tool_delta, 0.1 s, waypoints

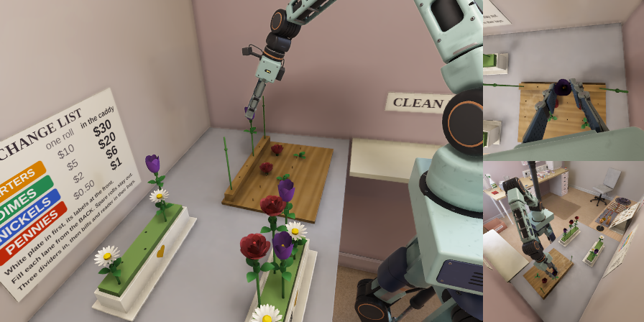R 0 391 917, -41 91 5, 12 0 99, 33. Base. Camera 615, -4 54 84, 100 8 0

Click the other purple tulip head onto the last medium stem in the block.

R497500507500500500480 B501500500
